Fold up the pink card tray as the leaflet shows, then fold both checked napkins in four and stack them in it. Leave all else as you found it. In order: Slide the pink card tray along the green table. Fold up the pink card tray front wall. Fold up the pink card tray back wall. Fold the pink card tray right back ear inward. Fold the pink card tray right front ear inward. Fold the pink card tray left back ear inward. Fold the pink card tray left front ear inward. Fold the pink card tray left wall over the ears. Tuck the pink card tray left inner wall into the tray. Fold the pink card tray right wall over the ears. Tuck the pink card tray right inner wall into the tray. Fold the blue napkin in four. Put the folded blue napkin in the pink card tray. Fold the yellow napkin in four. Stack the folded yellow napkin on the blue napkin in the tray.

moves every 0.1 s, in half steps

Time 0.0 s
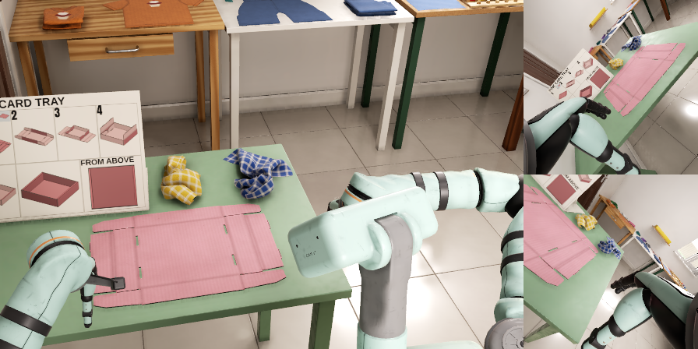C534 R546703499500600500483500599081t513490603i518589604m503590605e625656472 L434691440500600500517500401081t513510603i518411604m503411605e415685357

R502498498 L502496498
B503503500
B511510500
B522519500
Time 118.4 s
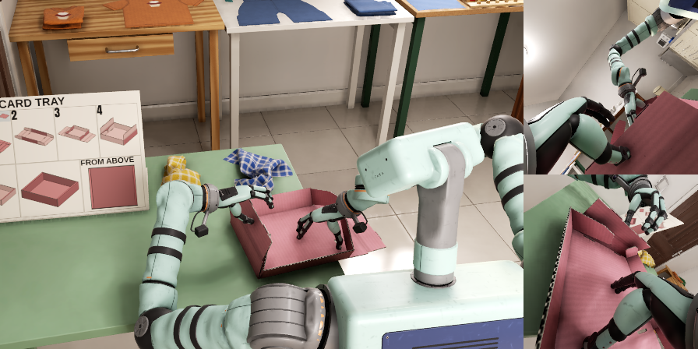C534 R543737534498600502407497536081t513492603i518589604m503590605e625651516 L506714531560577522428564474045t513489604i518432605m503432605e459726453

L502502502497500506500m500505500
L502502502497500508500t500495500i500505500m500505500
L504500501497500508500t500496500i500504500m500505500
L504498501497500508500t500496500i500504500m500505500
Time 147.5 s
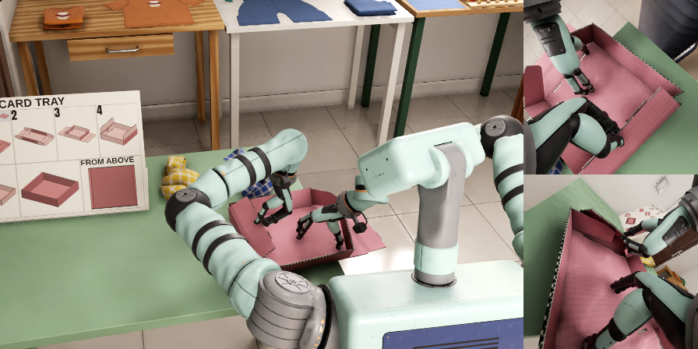C534 R543737534498600501407497536081t513492602i518589604m503590605e625652516 L508723531430567475437426477000t513473603i518463603m503464604e471681488

L506514503495498511500
L504516501497500510500
L502516500497500508500
L500516500495500509500
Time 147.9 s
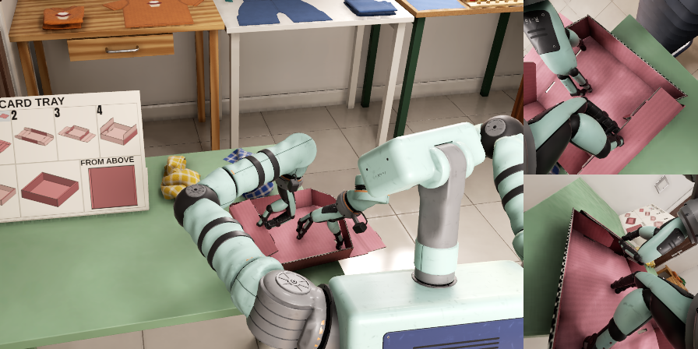C534 R543737534498600501407497536081t513493602i518589604m503590605e625652516 L509725532425560473443420479000t513472603i518463603m503463605e475680491

L500516500495500511500t504467482i498513493m502512492
L500512500
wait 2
Lt505468483i498515492m502513491
hold
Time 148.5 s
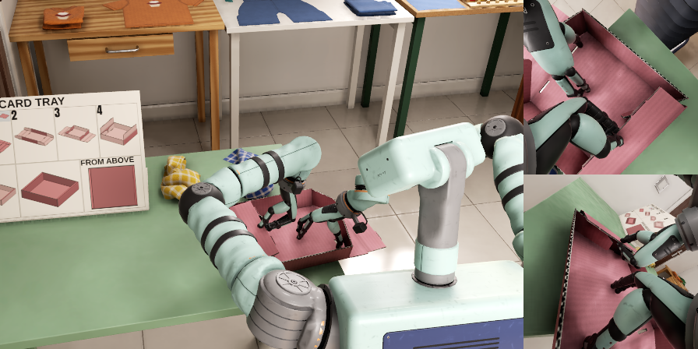C534 R543737534498600501407497536081t513493602i518589604m503590605e625652516 L509726532423557473447418480000t513472603i517462604m503463605e478680492

hold
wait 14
Lm502514490
hold
hold
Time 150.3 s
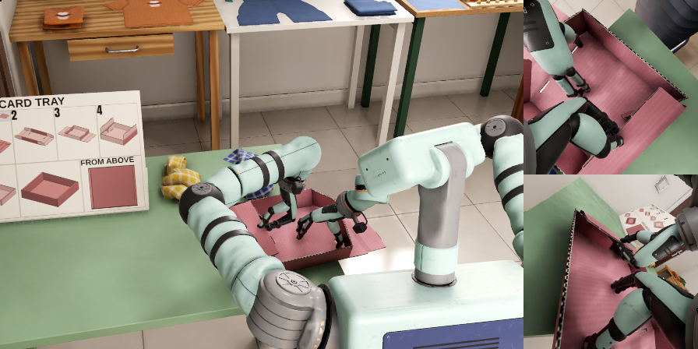C534 R543737534498600501407497536081t513493602i518589604m503590605e625652516 L509726532423557473447418480000t513472603i517462604m503463605e478680492

hold
hold
Rm500491502
hold
hold
Rm500491503
hold
hold
Rm500491502
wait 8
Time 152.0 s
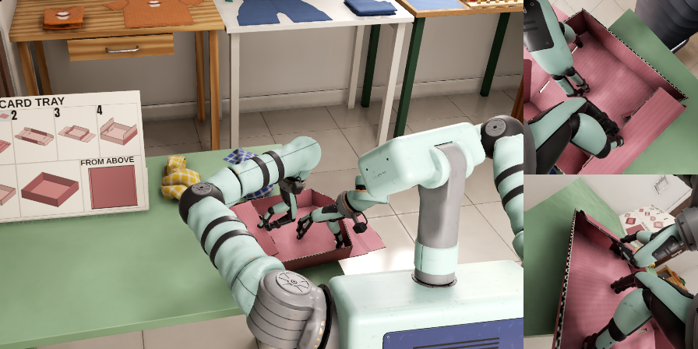C534 R543737534497600502407497536081t514493602i518589604m504590605e625652516 L509726532423557473447418480000t513472603i517462604m503463605e477680492

hold
hold
hold
hold
Lm502515489
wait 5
Rm499491501
hold
hold
hold
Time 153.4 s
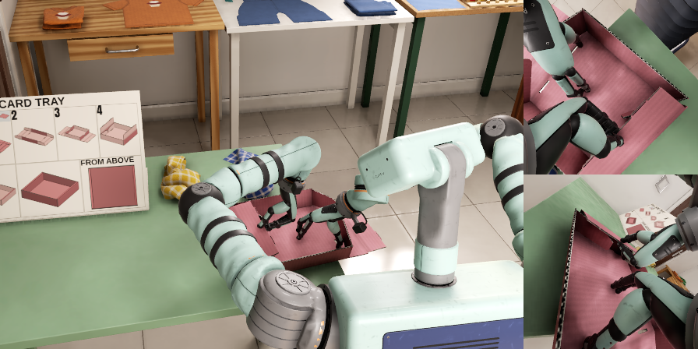C534 R543737534498600501407498536081t513493602i518589604m503590605e625651516 L509726532423557472447418480000t513472603i517462604m504463605e477680492

Rm500491502
hold
Rm500491503
L498508498
L496510499
L494512499
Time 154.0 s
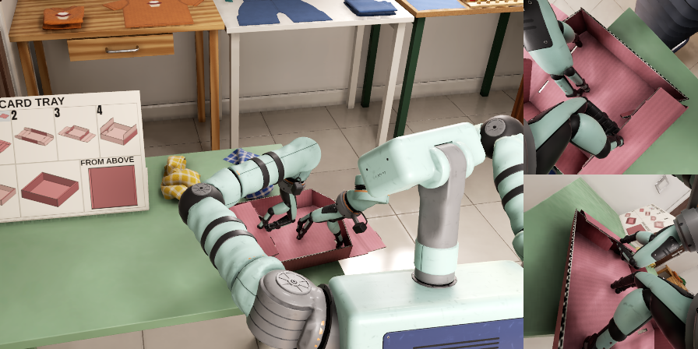C534 R543737534498600501407497536081t513493602i518589604m503590605e625652516 L509727532422557473447418480000t513472603i517462604m504463605e477681492

L494512499
L496512499
L496514499
L494514499
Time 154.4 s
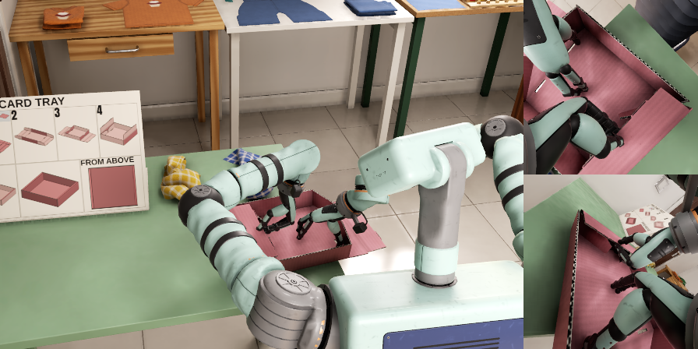C534 R543737534498600501407497536081t513493602i518589604m503590605e625652516 L509728532422557472447418480000t513473603i518462604m504463605e477682492

L496512499
Lt505468484i498516491
hold
Rm501490502
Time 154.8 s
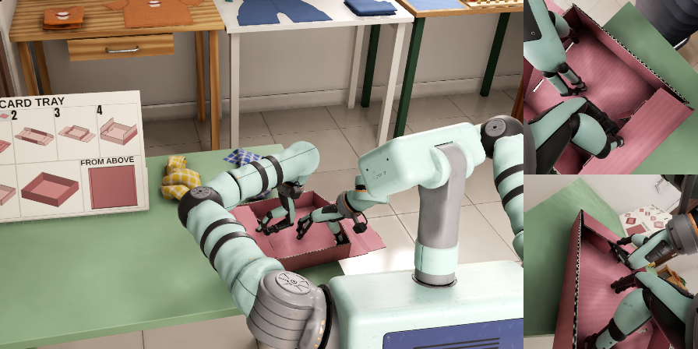C534 R543737534498600501407497536081t513493602i518589604m503590605e625652516 L508729532422557472447418480000t513473603i517462604m503463605e477682492

Rm501490503
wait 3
Rm500490502
hold
hold
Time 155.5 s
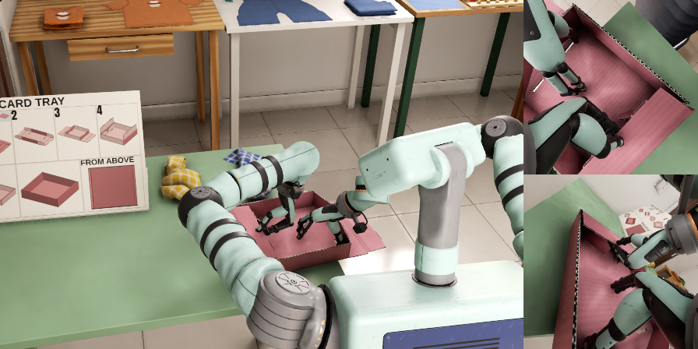C534 R543737534497600502407497536081t514493602i518589604m504590605e625652516 L508729532422557472447418480000t513473603i517462604m503463605e477683492

hold
Lm502516488
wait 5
Rm499490501
hold
hold
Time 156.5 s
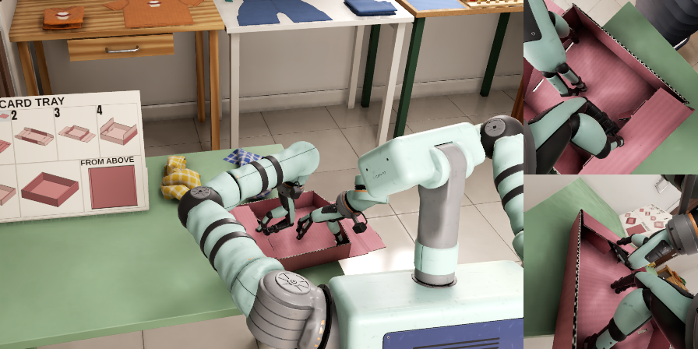C534 R543737534498600501407497536081t513493602i518589604m503590605e625652516 L508729532422557472447418480000t513473603i517462604m504463605e477682492

hold
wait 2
Rm500490503
hold
Rt500501500m501490503
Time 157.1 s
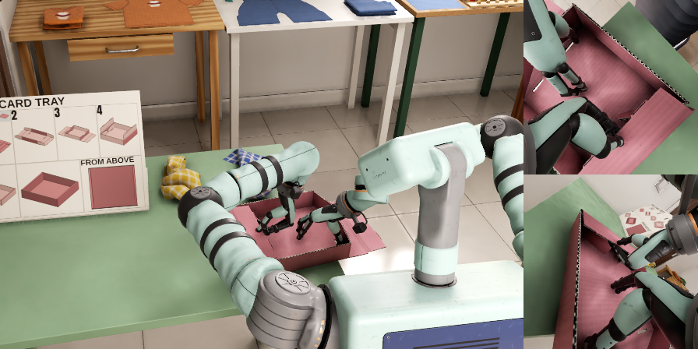C534 R543737534498600501407497536081t513493602i518589604m503590605e625652516 L508729532422557472447418480000t513473603i517462604m504463605e477682492

hold
hold
hold
hold
hold
Lt505469484i498517490m502517487
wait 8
Rm500491502
hold
hold
Rm499491502
hold
hold
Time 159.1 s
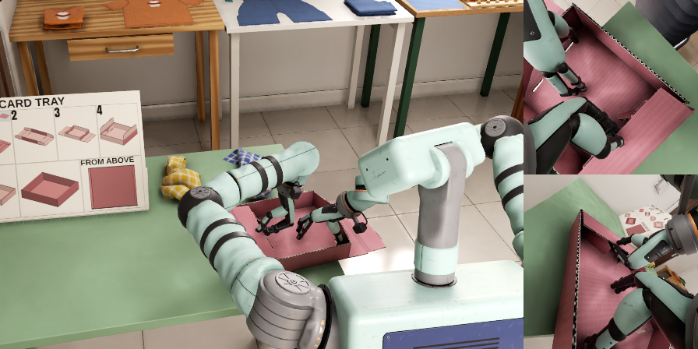C534 R543737534497600502407497536081t513492602i518589604m503590605e625652516 L508729532422557472447418480000t513473603i517462604m504463605e477683492

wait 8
Rm500491503
hold
hold
Rm500491502
hold
hold
Lt505469485i498516491m503517486
hold
hold
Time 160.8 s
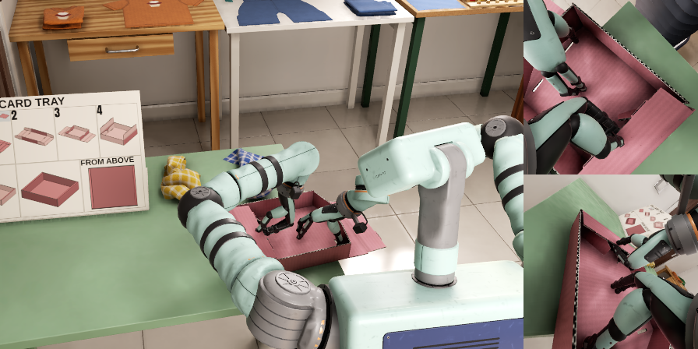C534 R543737534497600502407497536081t513492602i518589604m504590605e625652516 L508729532422557472447418480000t513473603i517462604m503463605e477683492

R504510499497510492500
R505500505497524492500
R503488510495530495500t499498502m498491502
R504478512497530494500t500497501m498494501
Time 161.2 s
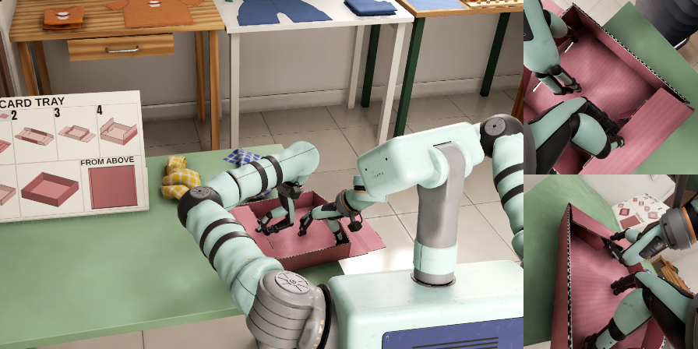C534 R543736535499600501411499546081t513493602i518589604m504585607e625651516 L508729532422557472447418481000t513473603i517462604m503463605e477682492

R501472510499530496500m499503499
R499472510499532496500t500499500m500507498
R499472510499532496500m500507498
R499472510500530498500
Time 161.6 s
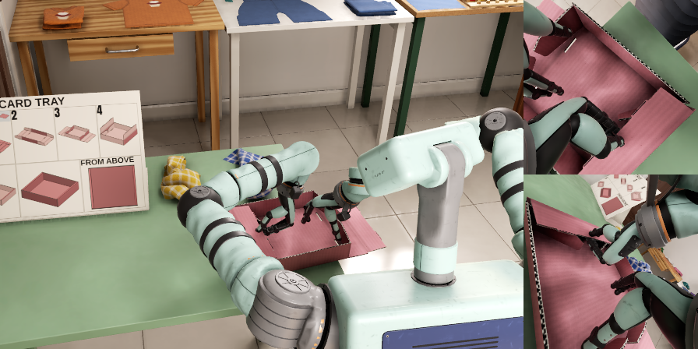C534 R543729538502600499427502568081t513490603i518589604m503588606e622646514 L508729532422557472447418481000t513473603i517462604m503463605e477682492

R506480515500528500500
R517490520500528498500
R521496521500528498500
R521498521502528500500
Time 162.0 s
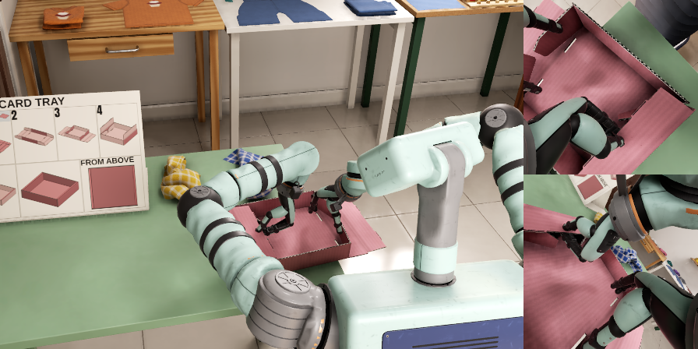C534 R546727542502600498444503583081t513489603i518589604m503589605e621643512 L508729532422557472447418481000t513473603i517462604m503463605e477682492

R521498523502528500500
R521496521500528498500
R521496521500528498500
R521498521502526500500
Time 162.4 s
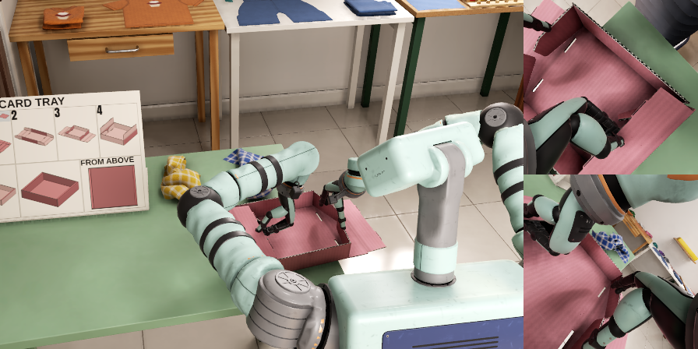C534 R551726548502600498463503593081t513489603i518589604m503589605e621642512 L508729532422557472447418481000t513473603i517462604m503463605e477682492

R516498514502518500500
R507498505
hold
hold
hold
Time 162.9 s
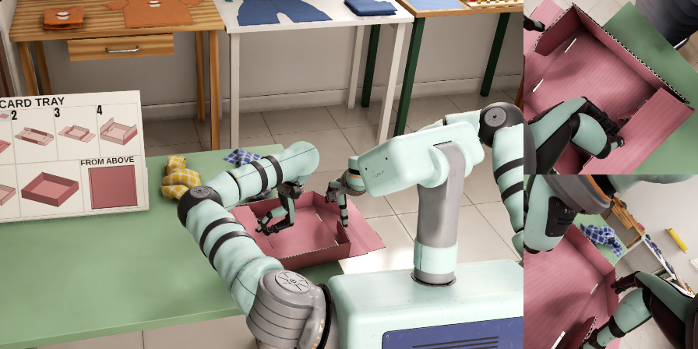C534 R553726550502600499471502596081t513489603i518589604m503589605e621642512 L508729532422557472447418481000t513473603i517462604m503463605e477682492

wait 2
R498500500
hold
R498500500
hold
R500498500
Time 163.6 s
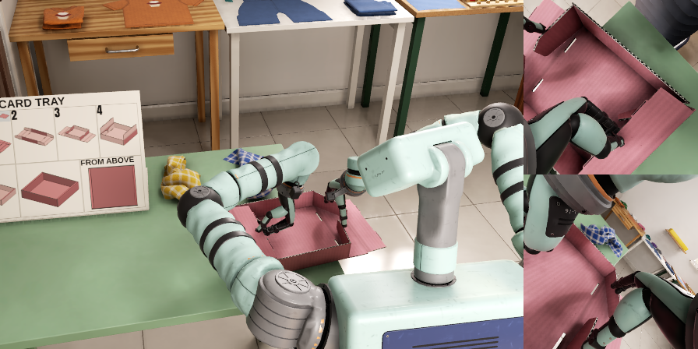C534 R553726550502600499471502596081t513489603i518589604m503589605e621642512 L508729532422557472447418481000t513473603i517462604m503463605e477682492

R500494500
R500486500
R500480498
R500486498
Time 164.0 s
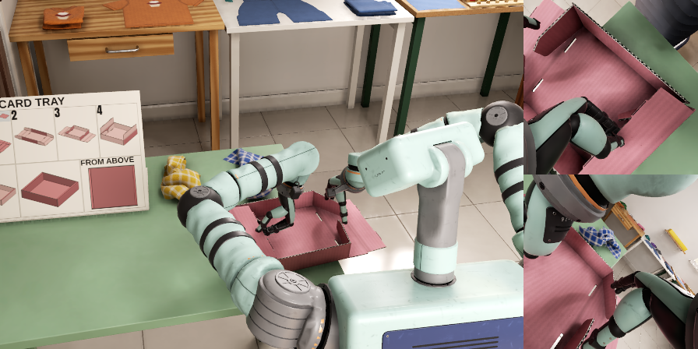C534 R553724550502600499471502596081t513489603i518589604m503589605e621641511 L508729532422557472447418481000t513473603i517462604m503463605e477682492

hold
hold
R504502499505510503500
R506506499507516507500
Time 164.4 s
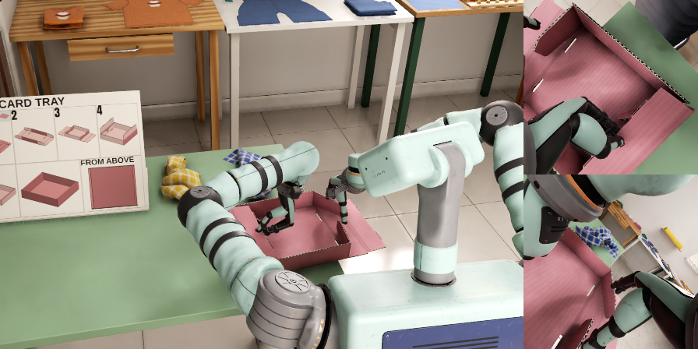C534 R553724550500600501475499597081t513489603i518589604m503589605e621641511 L508729532422557472447418481000t513473603i517462604m503463605e477682492

R504508499505510503500
R502508500502504500500
R500506500
R500506500
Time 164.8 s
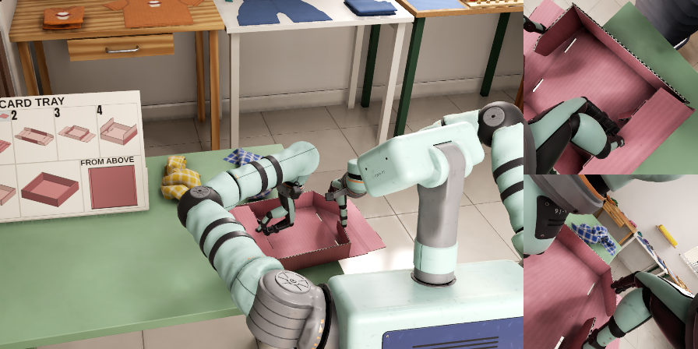C534 R554726550500600502478498598081t513489603i518589604m503589605e620641511 L508729532422557472447418481000t513473603i517462604m503463605e477682492

hold
Lt504469486
Rm501501500
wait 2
L498500498
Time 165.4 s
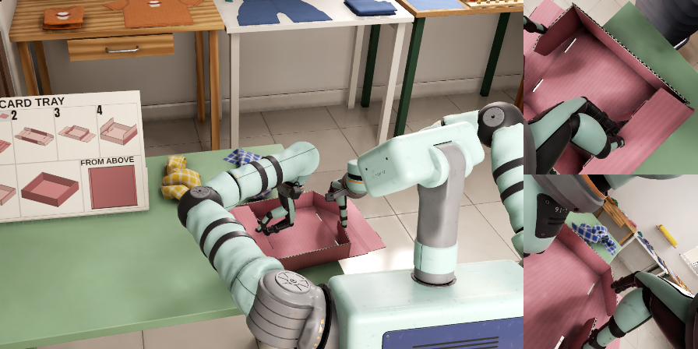C534 R554726550500600502478498598081t512489603i518589604m504590605e620642511 L508729532422556472447417481000t513474603i517462604m503463605e477682492

Rt501501500 L498494498
L500490500
L502488500
hold
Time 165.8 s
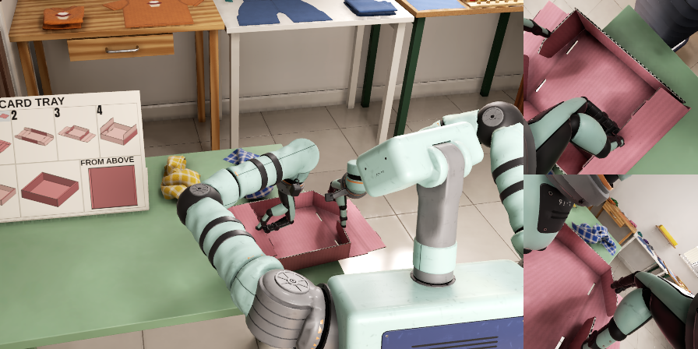C534 R554726550500600502478498598081t513489603i518589604m504590605e620642511 L508727532423557472447418481000t513473603i517462604m503463604e477681492

Rm500500501
hold
hold
Rm500499500
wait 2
Rt500501500
hold
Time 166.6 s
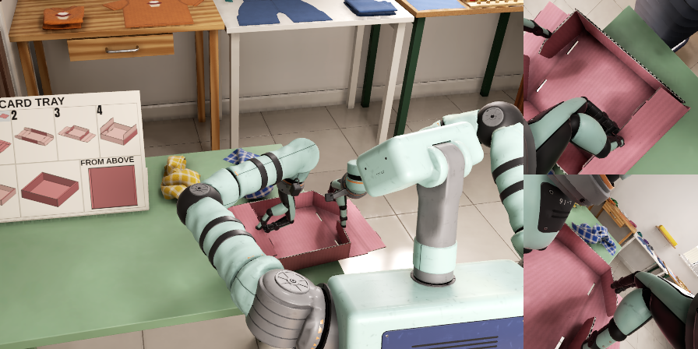C534 R554726550500600503478498598081t513490603i518589604m503590605e620641511 L508727532423557472446418481000t513473604i517463604m503463604e477681492

Rt500502500
Lm503518486
Rt500502500
Rt500503501
Rt501504501m500499500
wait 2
Rt500501500
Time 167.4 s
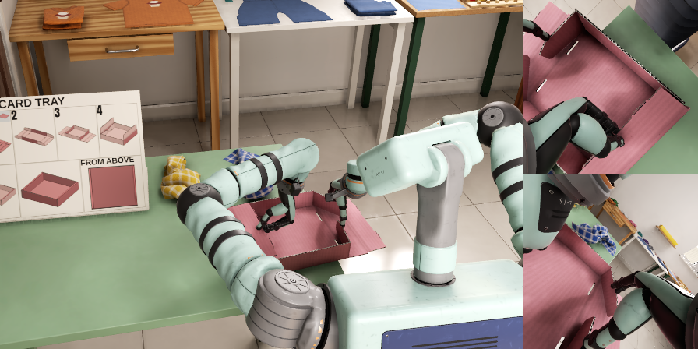C534 R554726550500600502478498598081t514494603i518589604m504590605e620642511 L508727532423557472446418481000t513473604i517463604m503463604e477681492

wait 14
Rm500498501
hold
Rt499501500
hold
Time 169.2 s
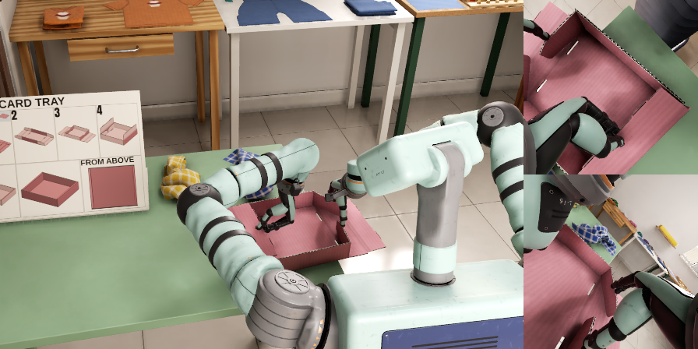C534 R554726550500600502478498598081t513494603i518589604m504589606e620642511 L508727532423557472446418481000t513473604i517463604m503463604e477681492

Rm500499500
hold
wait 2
Rt501500500m499500500 Lt503470486m503518485
hold
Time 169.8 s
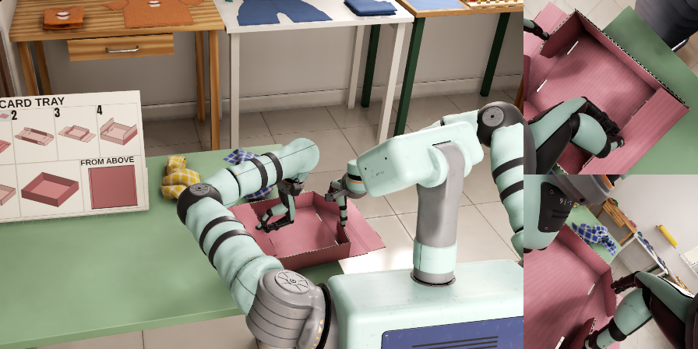C534 R554726550500600502478498598081t513495603i518589604m503589606e620642511 L508727532423557472446418481000t513473604i517463604m503463604e477681492

hold
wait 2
Rm501500500
hold
L500500500502500498500t502479493i499510495m502512491
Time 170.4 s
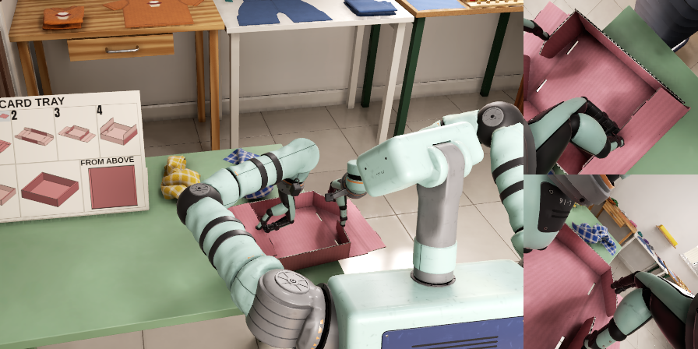C534 R554726550500600502478498598081t513495603i518589604m503589605e620642511 L508727532423557472446418481000t513473604i517463604m503463604e477681492

Rm500501499 L502500500503500495500t500495499i500502499m500503498
L502500500505500489500t500501500i500499500m500499500
L502500500507500479500i500499500m500499500e480532485
L500500498510500470500t500501500i500498500m500498500
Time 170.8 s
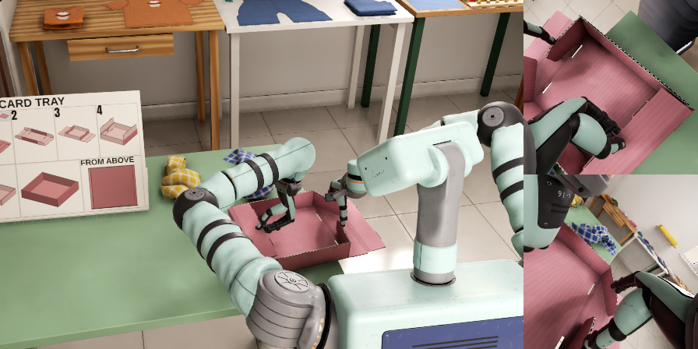C534 R554726550500600502478498598081t513494603i518589604m503590604e620641511 L509728532428564474440424478003t513477604i517461604m503461605e474684490

Rm500500501 L497500496512500468500t500501499i500498499m500498499
L498500498512500468500t500502499i500496499m500496499
L498500498512500468500m501497499
L497500496510500470500
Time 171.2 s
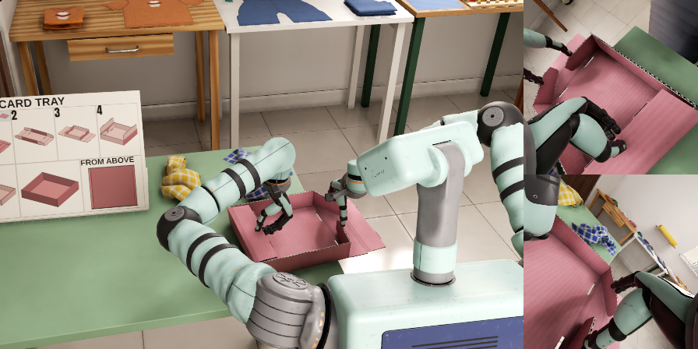C534 R554726550500600502478498598081t513494603i518589604m503590605e620641511 L510728532446582481423443472010t512480603i517457603m503458604e467691484

L495500497510500472500i500500501
L495500497510500472500m500500501
L494502497510500470500
L494504497511500474500t501499500
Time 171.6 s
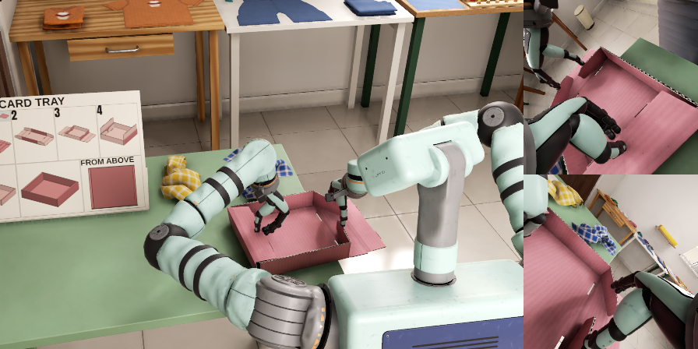C534 R554726550500600502478498598081t513495603i518589604m503590605e620641511 L510728532464593487413462469011t512480603i517457604m504457605e461696477

L494506499506500485500
Rm501499500 L496508499t501498500
hold
Lt501497500
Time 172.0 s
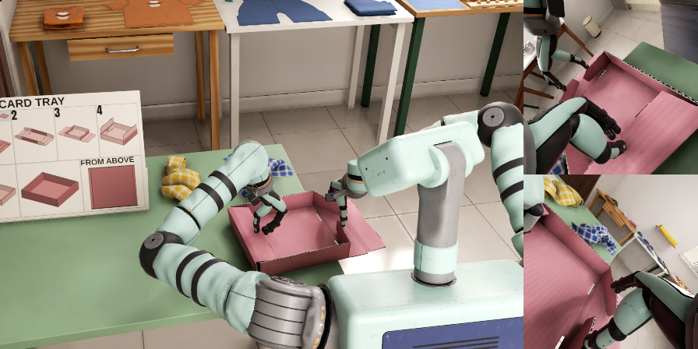C534 R554726550500600502478498598081t513494603i518589604m504590605e620642511 L509728532470595490411468468010t513480603i517457604m503457605e460698475

hold
Rm500499500 Lt501496500
hold
Lt501495500
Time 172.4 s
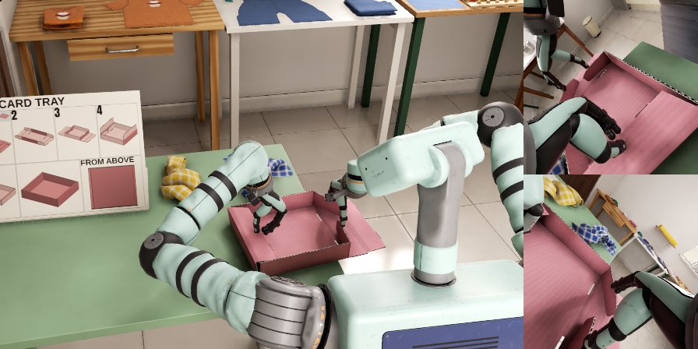C534 R554726550500600502478498598081t513494603i518589604m504589605e620642511 L509728532470595490411468468009t513479603i517457604m503457605e460698475

Lt501495499
Rm499500501 Lt501495499
Lt501494499
hold
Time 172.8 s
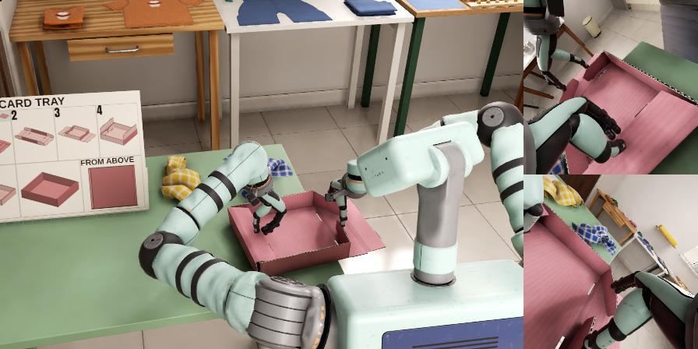C534 R554726550500600502478498598081t513494603i518589604m503590605e620642511 L509728532470595490411468468009t513478603i517457604m503457605e460698475

Rt500499501 Lt502494499
Rt500497501
Rt500496500
Rt500496499m501499500 Lt502493499
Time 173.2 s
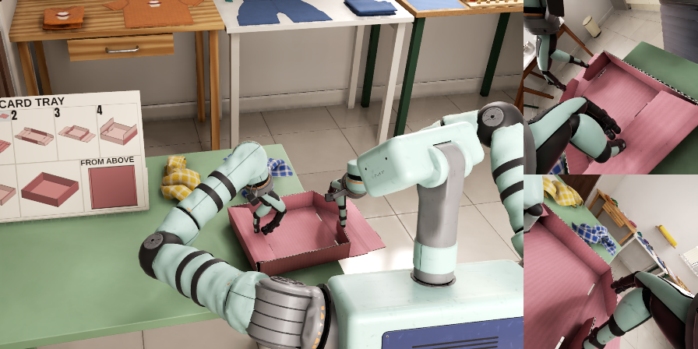C534 R554726550500600503478497598081t513492604i518589604m503590606e620642511 L509728532470595490411468468008t513478603i517457604m503457605e460698475

Rt499497498 Lt502493499
Rt499497499 L500510498t502493498
Rt499498499 L500512498
Rt500499500 L497514496500500500500
